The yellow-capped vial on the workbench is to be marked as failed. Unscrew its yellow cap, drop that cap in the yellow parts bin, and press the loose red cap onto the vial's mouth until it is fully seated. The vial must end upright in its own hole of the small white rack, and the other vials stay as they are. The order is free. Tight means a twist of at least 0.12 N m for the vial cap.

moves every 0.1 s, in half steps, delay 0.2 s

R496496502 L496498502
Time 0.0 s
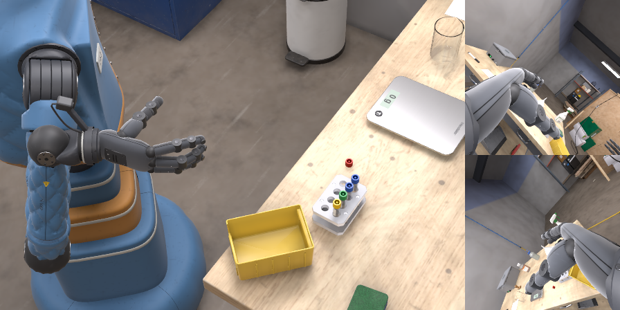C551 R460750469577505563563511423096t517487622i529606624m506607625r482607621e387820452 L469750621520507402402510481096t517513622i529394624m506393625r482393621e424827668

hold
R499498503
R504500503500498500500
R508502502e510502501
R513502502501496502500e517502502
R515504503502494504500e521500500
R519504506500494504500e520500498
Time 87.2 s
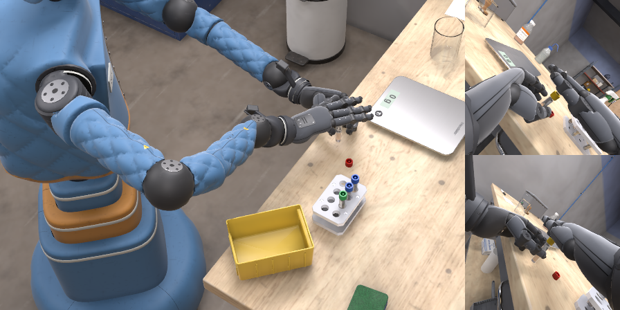C551 R535841535549586515582449525027t558603574i533643596m506649606r478644597e452781460 L540840538519510402402500481024t517474624i525433625m506433625r487460567e445823625

R495508507499526498500
R496514505499516498500
R496518502
R498510501500502500500
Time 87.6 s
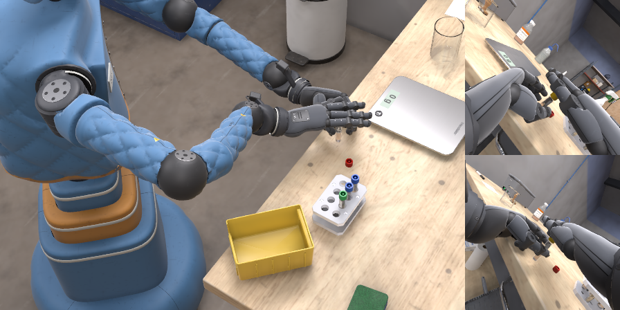C551 R534843537551586504585449507027t558603574i533643596m506649606r478644597e457783467 L540840538519510402402500481024t517474624i525433625m506433625r487460567e445823625

L494496501
hold
hold
hold
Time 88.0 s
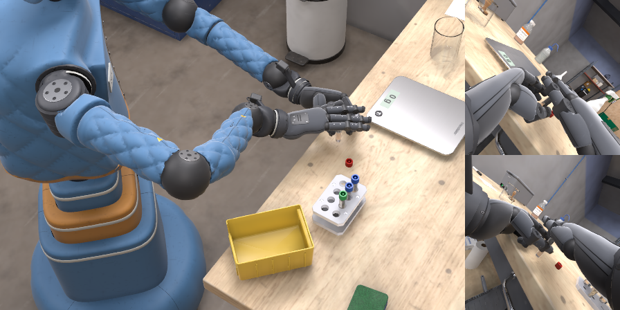C551 R534846536551586503586449506027t558603574i533643596m506649606r478644597e459785468 L540840538519510402402500481024t517474624i525433625m506433625r487460567e445823625

hold
hold
L492496502
Re504496507
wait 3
R498498501e499512498
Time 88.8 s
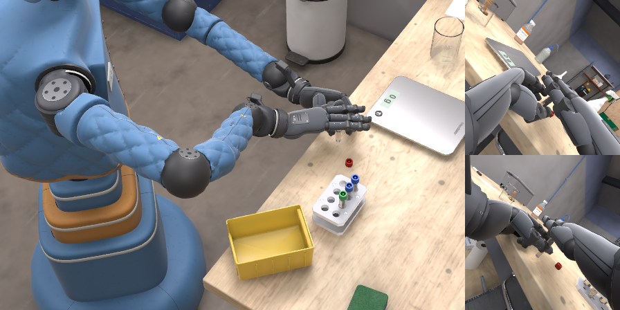C551 R534845536551586503585448506027t558603574i533643596m506649606r478644597e459784468 L540840538519509402402500481024t517474624i525433625m506433625r487460567e445823624

Re496526493
Re493540490
Re493540490
Re491540491
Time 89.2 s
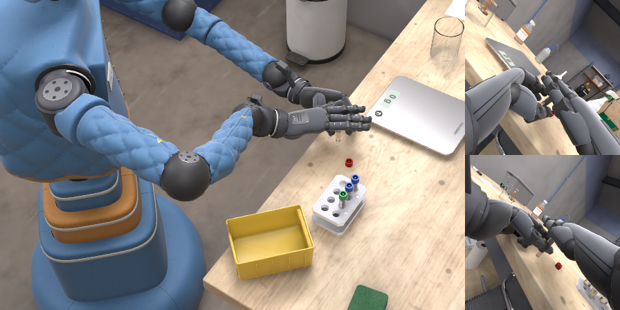C551 R534846536551586503586449506027t558603574i533643596m506649606r478644597e458789467 L539841538518510402402500481024t517474624i525433625m506433625r487460567e445823625

Re490544494
R498496501e491540496
Re492540498
Re490540499
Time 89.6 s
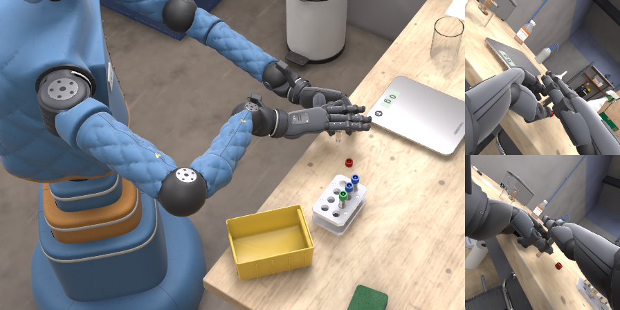C551 R534846536551586503586449506027t558603574i533643596m506649606r478644597e456795465 L540840538519510402402500481024t517474624i525433625m506433625r487460567e445823625

Re491540500
Re494530501
hold
hold
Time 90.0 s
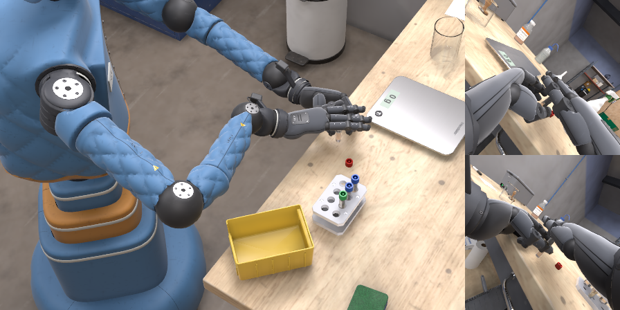C551 R534846536551586503586449506027t558603574i533643596m506649606r478644597e453805464 L539840538518510402402500481024t517474624i525433625m506433625r487460567e445824625

hold
R498500501
R498504501
R496508502
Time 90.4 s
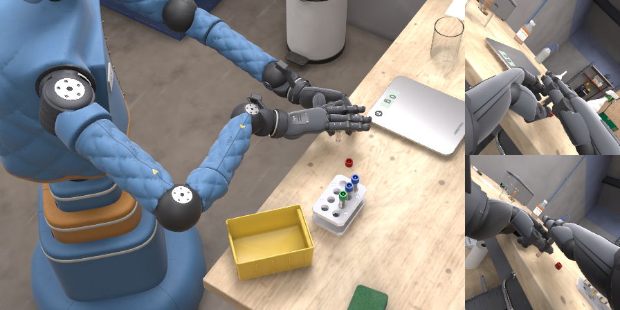C551 R534846536551586503586449506027t558603574i533643596m506649606r478644597e453805464 L539840538519510402402500481024t517474624i525433625m506433625r487460567e445824625

R496508502
R496508502
R496512502i500501499
R496516502498500501500i500501499m500504495
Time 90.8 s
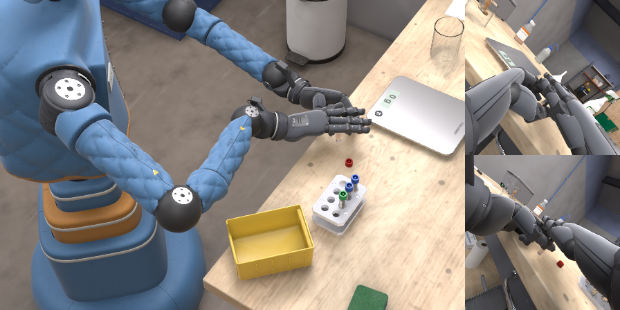C551 R534848536552586503585448506027t558603574i533643596m506649606r478644597e453806464 L539840538519510402402500481024t517474624i525433625m506433625r487460567e445824625

R496520502i500500499m500504495
Rm500504495
R497518499m500503495
Ri500497503
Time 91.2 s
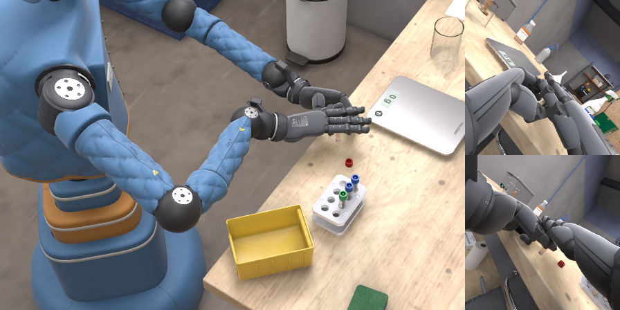C551 R535848537553585503585447506030t558603574i534646592m506652603r478644597e453807464 L539840538519510402402500481024t517474624i525433625m506433625r487460567e445824625

Ri500497503m500503495
Ri499496504m500503495
R495514498i499496504m500503494
R495508498i499495504m500503494
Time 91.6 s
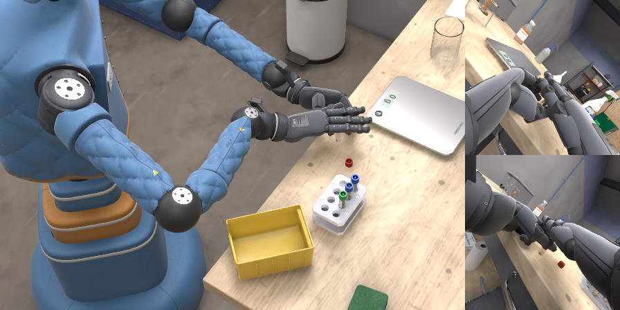C551 R535848537553585503584447506029t558603574i534645593m506652602r478644597e453807464 L539840538519510402402500481024t517474624i525433625m506433625r487460567e445823625

R496504500m500504493
R497496499i500497501m500501497
R498486501i500496502m500498503
R496482502i500498501
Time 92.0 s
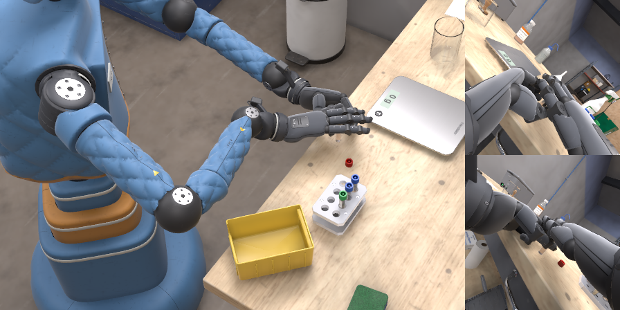C551 R535848536551586503586449506029t558603574i533641597m506656597r478644597e453806464 L540841538518510402402500481024t517474624i525433625m506433625r487460567e445824625

R496482502i500500501
R498482501i500502500
R498480501
R496480502i500501500
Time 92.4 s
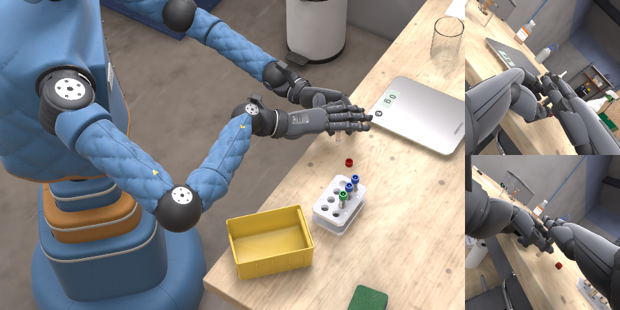C551 R534845536551586503586449506027t558603574i533640598m506653601r478644597e453805464 L539840538519510402402500481024t517474624i525433625m506433625r487460567e445824625

R498484501i500502499
R498492501i500502498
Ri500501499
hold
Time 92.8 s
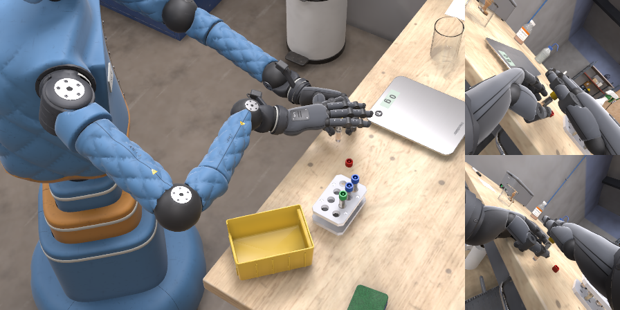C551 R534843536551586503586449506028t558603574i533642597m506653601r478644597e453804463 L539840538519510402402500481024t517474624i525433625m506433625r487460567e445824625

R496500502
R496508502
R496518502
R498518501
R498514501
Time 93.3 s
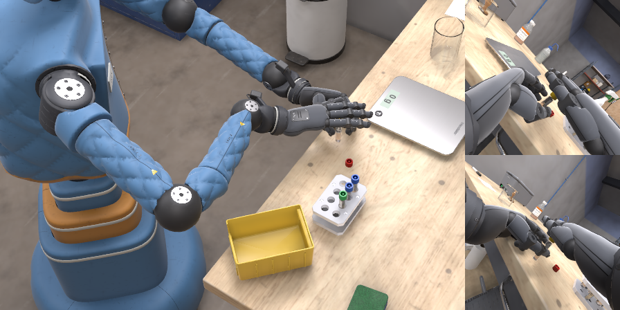C551 R534844536551586503586449506028t558603574i533643596m506653601r478644597e453805464 L539840538519510402402500481024t517474624i525433625m506433625r487460567e445824625

R498508501
R497506504
R497506504
R496508502
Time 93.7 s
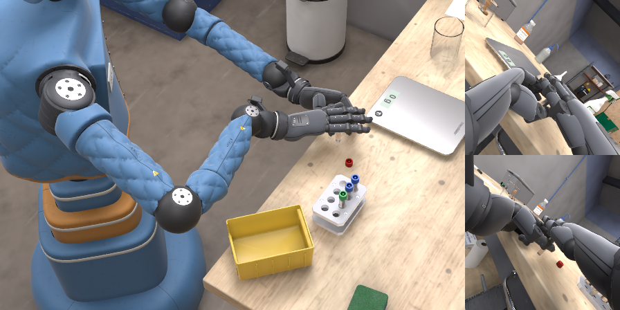C551 R534848536551586502586449506028t558603574i533643596m506653601r478644597e452807464 L539840538519510402402500481024t517474624i525433625m506433625r487460567e445824625

R498508501
R498508501
R497510499
R497512499i500498502
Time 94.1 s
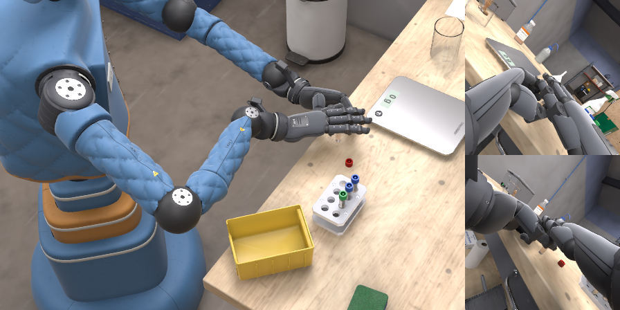C551 R535849537552585503585448506029t558603574i533644595m506653601r478644597e453807464 L539840538519510402402500481024t517474624i525433625m506433625r487460567e445824625

Ri500497503
hold
Rm500500501
hold
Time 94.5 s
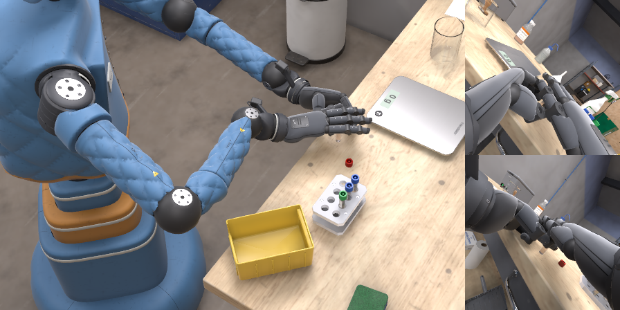C551 R535849537552585503585448506029t558603574i533644595m506653601r478644597e452808464 L539840538519510402402500481024t517474624i525433625m506433625r487460567e445824625

Lt500497500i500503500m500503500
Ri500498503m500499501 Lt500495500i500505500m500505500
R496512500m500498502 Lt500495500i500505500m500505500
R496514500i500497504m500497503 Lt500495500i499505500m500505500
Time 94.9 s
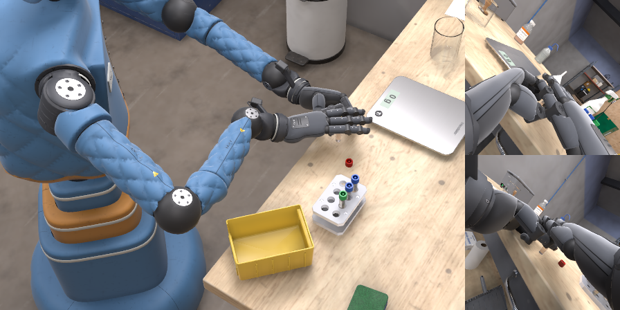C551 R535849536552585503585447506029t558603574i533643596m506655599r478644597e452808464 L539840538519510402402500481023t517473624i525434625m506434625r487460567e445824625

R496516500i500498503m500499501 L497496504t500501500i500505500m500505500
Rm500499501 Lt500501500i499506500m500505500
Rm500500499 Li499506500m500506500
Rm500500499 Li499506500m500506500
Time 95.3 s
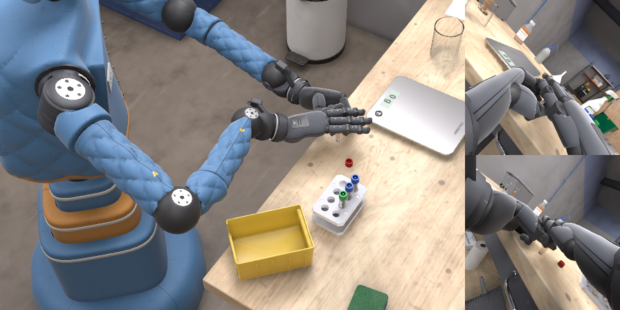C551 R535848536553585503585447506028t558603574i533642597m506652602r478644597e452808464 L539840538518510402402500481013t517470624i525441625m506440625r487460567e445823625

R495518498m500500498 Lt501491498i500504498m500503498
Rm500500498 Lt502478493i499508496m500507495r500500498
Rm500500498 Lt504468487i499514493m500512492r500500497
Rm500500497 Lt504467486i499516493m500514492r500500497
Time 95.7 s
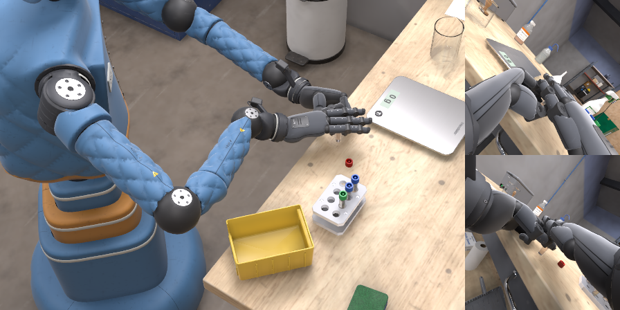C551 R535848536553585503585447506028t558603574i533643596m506652603r478644597e452808464 L540840539519510402402500481010t516471624i524445626m506444626r487460567e445823625

Rm500501496 Lm500515492r500500497
R496520497i500497503m500503494 Li499516493r500500497
R496528497m500501499 Lr500500497
R495538496m500498504e501508506 Lr500500497
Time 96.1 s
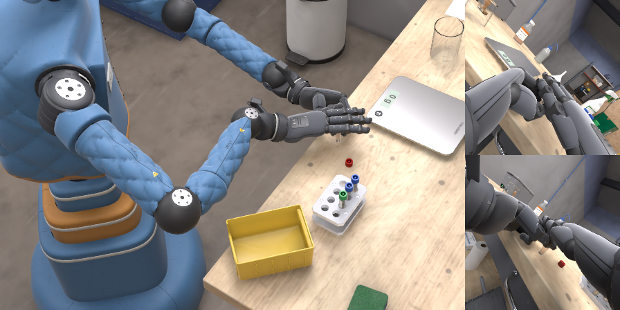C551 R535849537553585503585447506029t558603574i533644595m506652600r478644597e452808464 L539840538518509402402500481007t516468623i524445625m506444624r487460563e445823624

R494546494m500497504e501510506
R494552494i499496505m500499502 Lt505469487r500499498
R494554494m500499502 L498498505
Ri499496505m500497504
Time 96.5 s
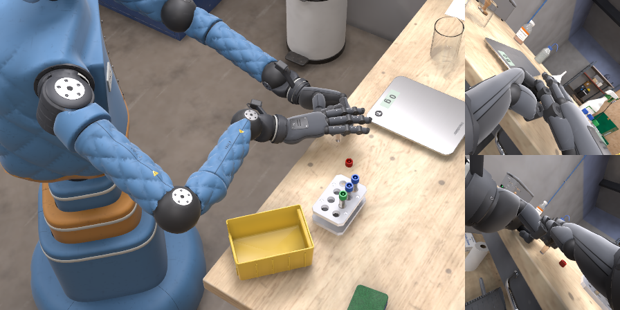C551 R535850537555584504584445506030t558603574i534645593m506654600r478644597e452808465 L539840538519510402402500481007t516467623i524445625m506444624r487460559e445823624

Ri499495506m500496505 Li499517492m500516491r500499498
Ri499494507m500496506
Ri499493508m500495506
R493556495i499493509m500495506
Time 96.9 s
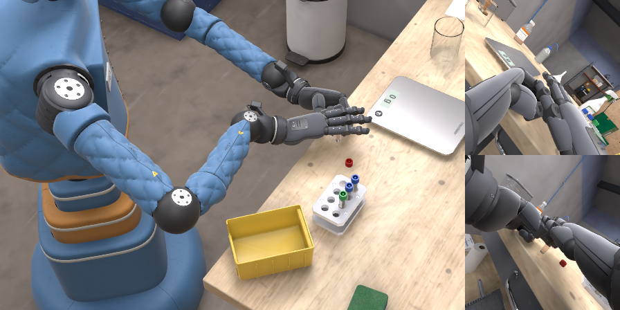C551 R535850537556583504583444506032t558603574i534646591m506656597r478644597e452809465 L539840538519509402402500481007t516467623i524444625m506443625r487459557e445823624

R493562495498498513500i499493509m500493508
R493562490498482513500m500494509
R495562487498464513500i499493509m500492510
R494562485499456514500i499492509
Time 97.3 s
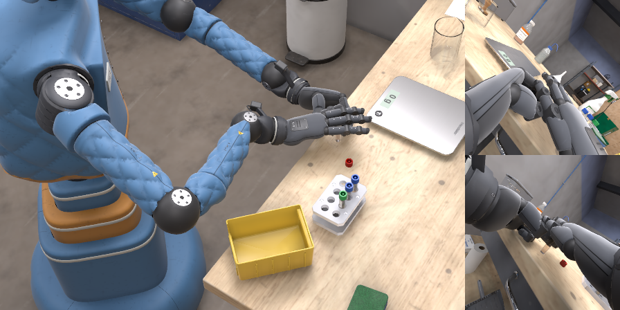C551 R535850537556583505582444508031t558603574i534644594m506656596r478644597e451808463 L539840538519510402402500481007t516467623i524444625m506443625r487458556e445823624

R497564486499454514500i499492509m500492510 L500498504
R500564487499454514500i499492509m500493509
R500564487499454514500
R499564489498454517500i499496505m500491511
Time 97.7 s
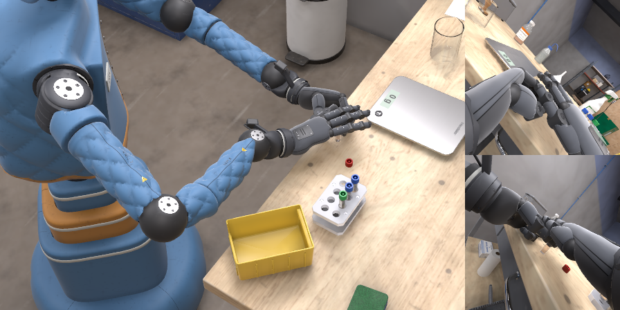C551 R535850536553582521576443531029t558603574i533641597m506656597r478644597e446805458 L539840538519510402402500481007t516466623i524444625m506443625r487458556e445822624

R501562488497454515500m500488515 Lt505472488i498519492m500517491r500499500
R500562491499452514500m500486516
R495562491497456515500m500486517e535500531
R501498502500500500500i500498503m500486517 L499498503500500500500
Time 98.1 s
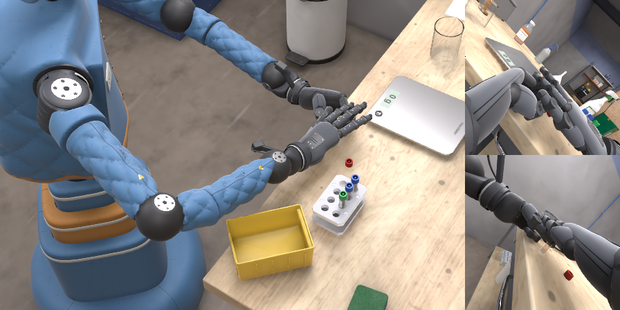C551 R537850535541582540559443557030t558603574i533641599m506659594r478644597e448800458 L539840538519509402402500481006t517465623i524443625m506443625r486458556e445822623

Ri499497503m500486516
hold
R494512501i500501499m500491508 L495498507
Ri500503496m500494505
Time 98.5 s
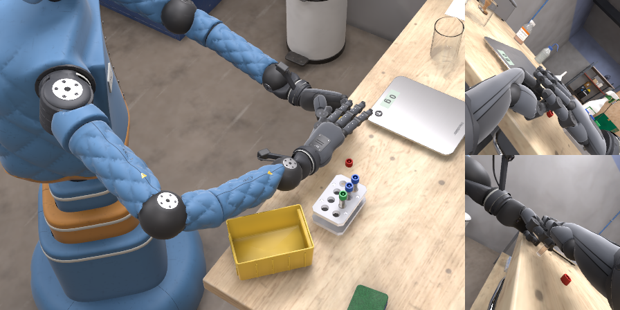C551 R538848535541581543555441559024t558603574i533638603m506649606r478644597e447800457 L540840537519509402402500481004t518465623i524444625m506445624r486457556e445823623

Ri500503496m500496503 L495496503
Ri500503496m500498502
Ri500503495m500499501
Ri500503495m500500501 Lt502478490i499517492m500508496
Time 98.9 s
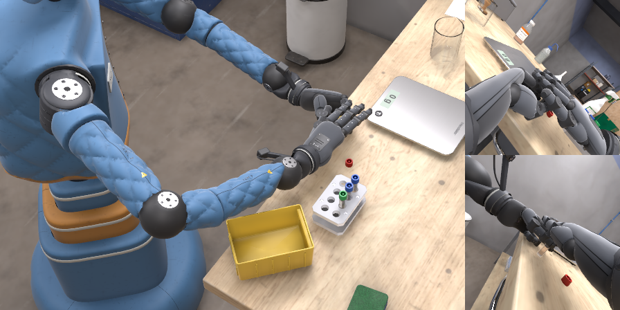C551 R537849535540581542555442559022t558603574i533638603m506645610r478644597e447800457 L540840537519509402402500481003t518464623i524445625m506446624r486457556e445823623

Ri500503494m500500499
Ri500503494m500500499
Ri500502495m500501499 Lt504477489i499514494
Rm500502499 Lt503477488i499513494
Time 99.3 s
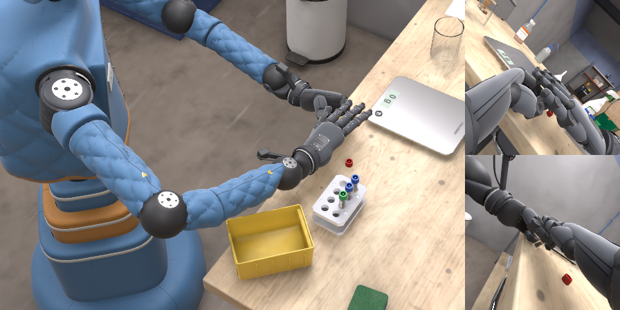C551 R537850535539582542556442560025t558603574i533640599m506648607r478644597e447800457 L540841537519510402402500481000t517458621i524450623m506454620r486457556e445823623

Ri500501499m500501499 Lt502486493i499508496m500503498
Ri500501501 Lt500498498i500501499m500500499
Lt499503499i500498500m500498500
Ri500501499m500501499 Lt499503500i500497501m500497501
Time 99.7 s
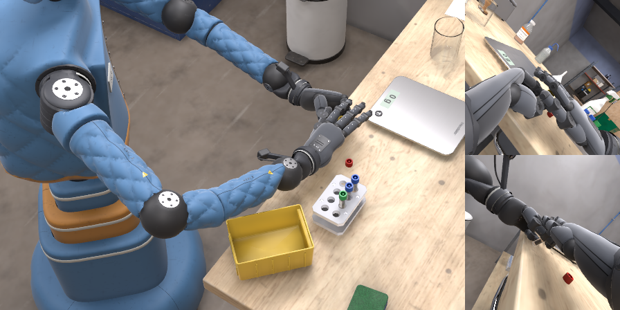C551 R537850535539582542556442560027t558603574i533642595m506651604r478644597e447800457 L540841537519510402402500481000t517458621i524449623m506454620r486457556e445823623

Ri500498502 Lt499503500i500497500m500497501
Rm500502498 Lt499504500i500497500m500496501
Lt499509501i501492500m500488502r500501502
Ri500498503 Lt500512502i501488501m500484503r500502506
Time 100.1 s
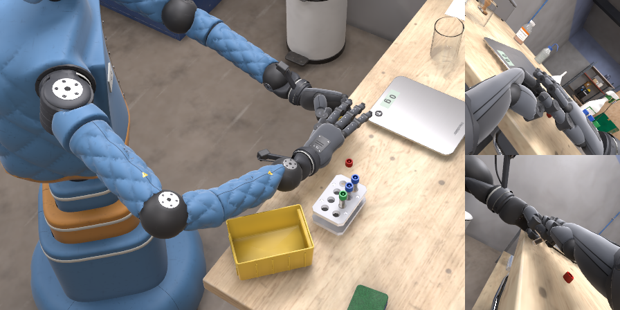C551 R537850535539582542556442559028t558603574i533643595m506652602r478644597e447800457 L540840537519509402402500481000t517462620i524446624m506451620r486457556e445823623

Rm500500499 Lt500509502i501489501m500486503r500503505
Ri500499502 Li501492501m500491502r500501507
Lt500502501i500495500r500500507
Ri500500501m500499501 Lr500499506
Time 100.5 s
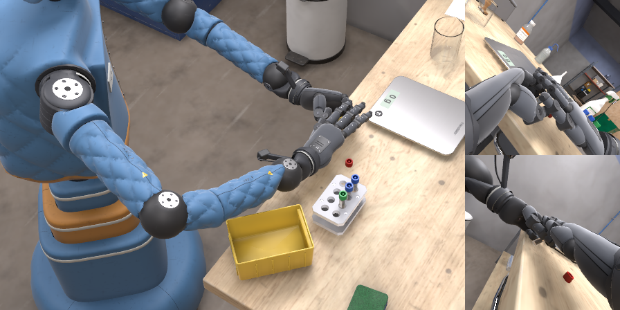C551 R537850535539582542556442559028t558603574i533642597m506653601r478644597e447800457 L540840538519510402402500481021t516473622i525435624m506436623r487460561e445823623

Rm500501500 Li500498500r500500505
Rm500501500 Lr500500503
Rm500499501 Li500501500
R495500503m500499501 L493496504r500500501
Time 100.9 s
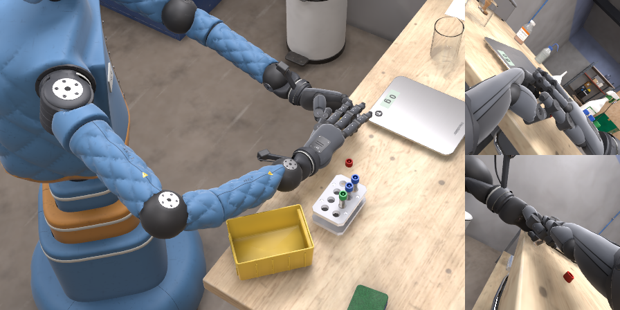C551 R537850535539582542556442559029t558603574i533642598m506654600r478644597e447800457 L540840538519510402402500481028t516475623i526430625m506432624r487460569e445823623

R494500501m500498502 L490496507
R492498502i500501499m500498502 L490498510i500501500r500500499
R490500503i500501498 L491498509r500500498
R492500502 L491496509i500501500r500500497
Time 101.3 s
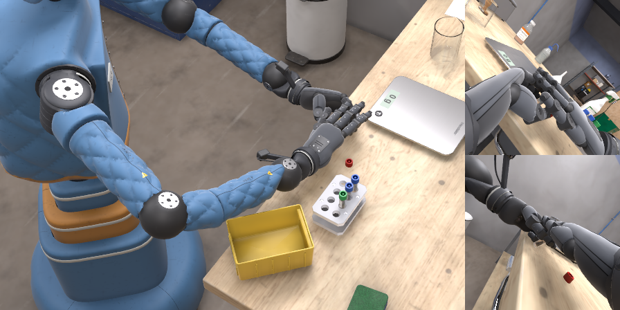C551 R537850535539582542556442559028t558603574i533642598m506654600r478644597e447800457 L540840538519510402402500481027t516475623i526431625m506432624r487460570e445824624

R491498500m500498502 L492496507
L494498506
Rm500499501 L493496504
Ri500502496m500500501
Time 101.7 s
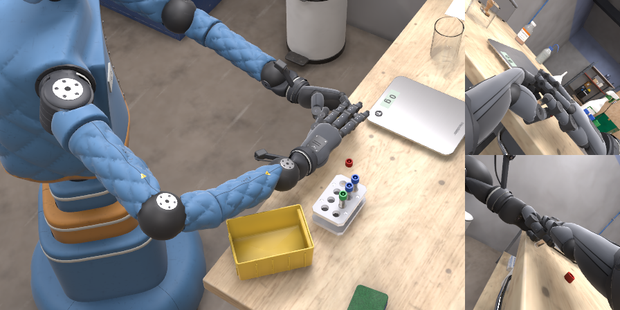C551 R536850535539582542556442559027t558603574i533641599m506652602r478644597e446800456 L539841539519510402402500481027t516475623i525432624m506432624r487460567e444826626

Ri500503495
R496500502i500503495m500499502
Ri501504494
Ri500503496m500499502
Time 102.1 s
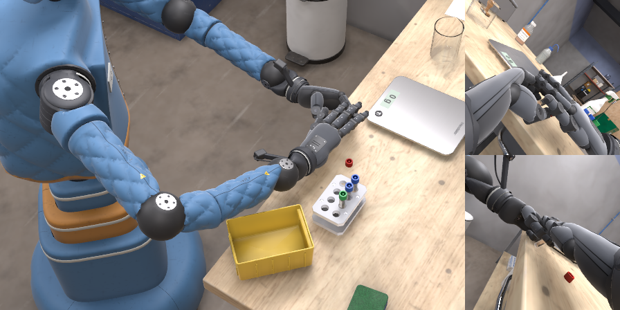C551 R535850535539582542556442559027t558603574i533640600m506653601r478644597e446800456 L539840540519509402402500481027t516475623i525432624m506432624r487460567e444826627

R497502506m500499501 L494496506
R496504509i500501498m500499501 L493498508
R493506513i500502497m500498503 L493500513
R491508516 L492498514
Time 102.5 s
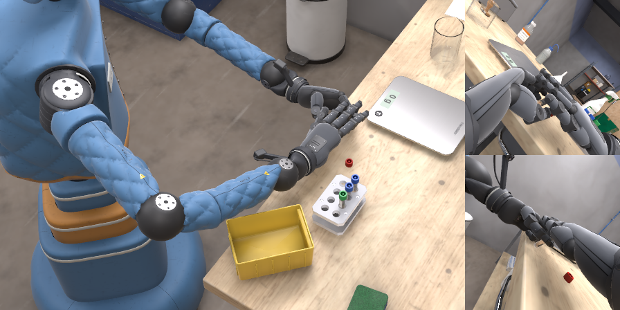C551 R536849535540581543556442559029t558603574i533641598m506655600r478644597e446800456 L539840540519509402402500481027t516475623i525432624m506432624r487460567e444826627

R492508518m500498502 L490498515
R492508515m500498502 L490498515
R493508513m500498501 L493500513
R492506511m500497503 L495498507
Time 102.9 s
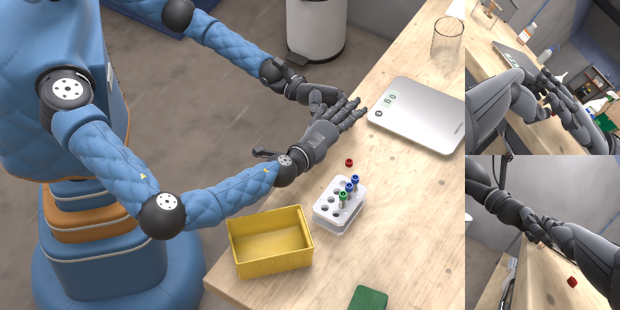C551 R535849538540581543556442559028t558603574i533641599m506654600r478644597e447801457 L538841543519510402402500481027t516475623i525432624m506432624r487460567e443830631

Rm500496504
Rm500497503
R497506504
Rm500499502
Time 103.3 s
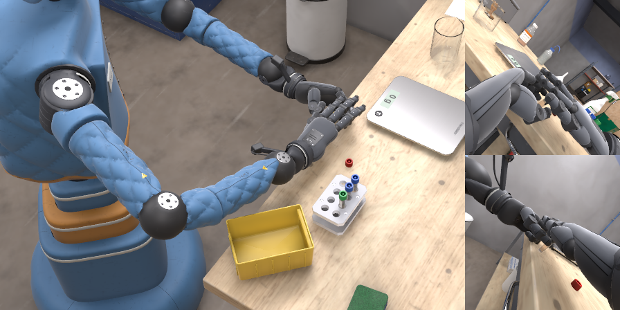C551 R534850539540581543556442559027t558603574i533641599m506653600r478644597e447801457 L537841544519510402402500481027t516475623i525432624m506432624r487460567e443830632

R497504504m500497504
R497504506m500498502 L494496506
R496506509m500497504 L494496510
R496506514m500498503 L495496512
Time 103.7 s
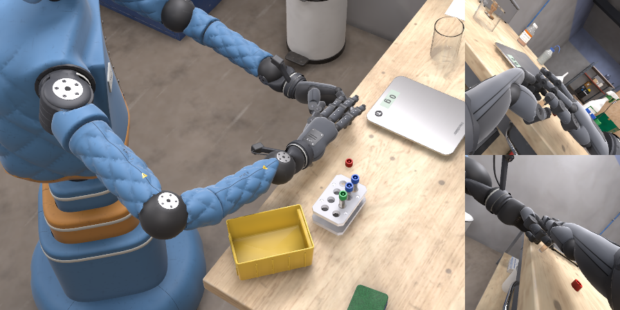C551 R534850539540581543556442559028t558603574i533641599m506654600r478644597e447801457 L537841544519510402402500481027t516475623i525432624m506432624r487460567e443830632

R494506515m500498503 L496494509r500500501
R495506512m500496505 L494494506
R496508509 L496496505
hold
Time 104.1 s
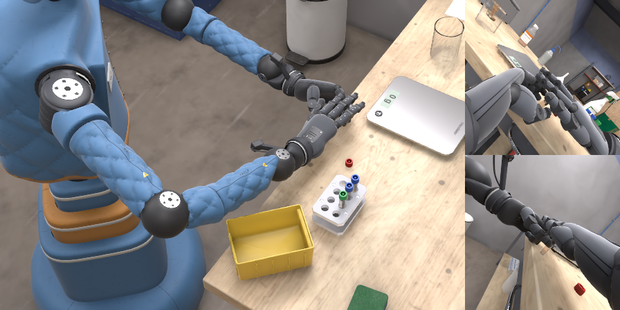C551 R534849542540581543556442559028t558603574i533641599m506653600r478644597e448801458 L537841546519510402402500481027t516475623i525432624m506432624r487460567e442831634

L496496502r500500499
hold
hold
hold
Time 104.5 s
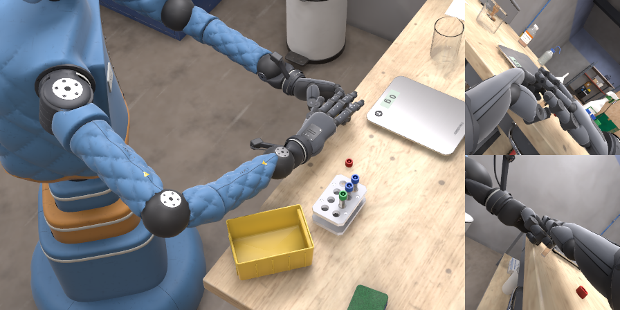C551 R534849543540581543555442559027t558603574i533641599m506652602r478644597e448801458 L537841546519510402402500481027t516475623i525432624m506432624r487460567e442831635

hold
L498498501
Rm500498503
L498496501
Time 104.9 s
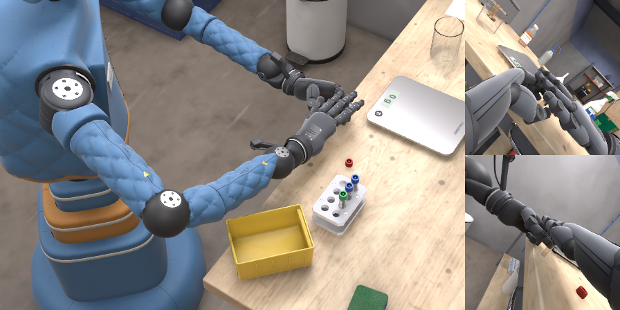C551 R534849543540581543555442559027t558603574i533641599m506652602r478644597e448801458 L537841546519510402402500481027t516475623i525432624m506432624r487460567e443831635

hold
Rm500497503
hold
R496508502m500497504 L496496502
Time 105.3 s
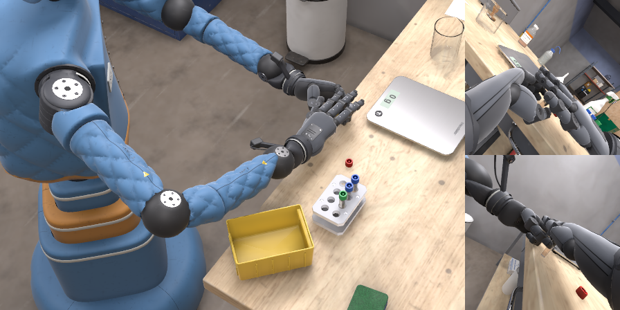C551 R534849543540581543555442559028t558603574i533641599m506654601r478644597e448801458 L537841546519510402402500481027t516475623i525432624m506432624r487460566e443831634

R496502502m500497504
R496498502
R497498499m500498503
R498494501m500498502
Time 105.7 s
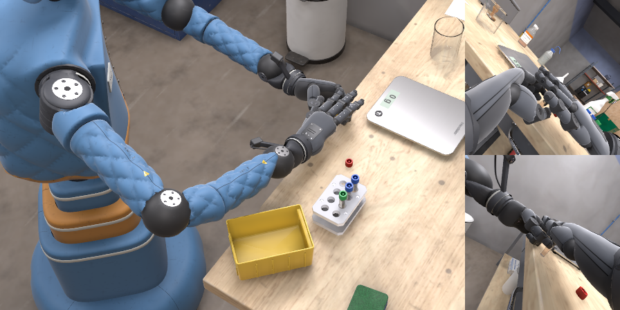C551 R534849543540581542556442560027t558603574i533641599m506652602r478644597e448800458 L537841546519510402402500481027t516475623i525432624m506432624r487460566e443831634

R498492501
R498490501
R498486501m500499501
R496482502m500502498
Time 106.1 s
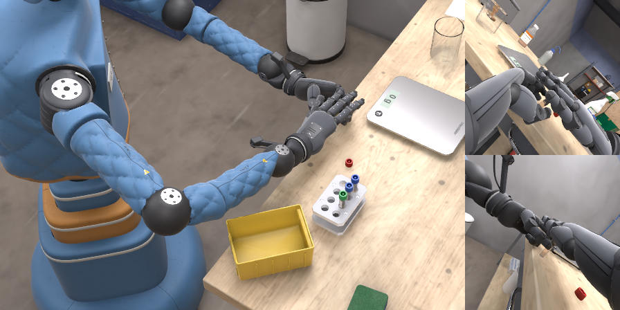C551 R534848543539582542556443560026t558603574i533641599m506651604r478644597e448799458 L537841546519510402402500481027t516475623i525432624m506432624r487460566e443831635

R496480502m500502497
R498474501
R498466501
R499456503m500501499
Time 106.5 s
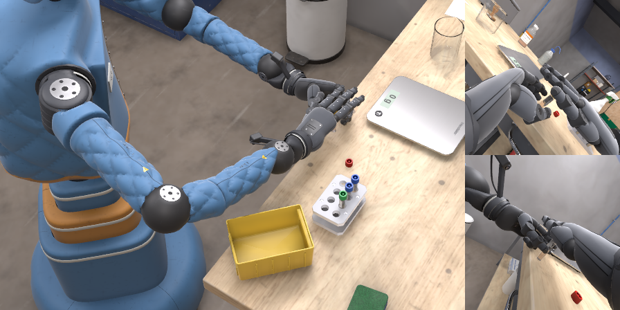C551 R534845543539582542556443560027t558603574i533641599m506652603r478644597e448796458 L537841546519510402402500481027t516475623i525432624m506432624r487460566e443831635

R499450503
R497456504
R496468502
R498480501
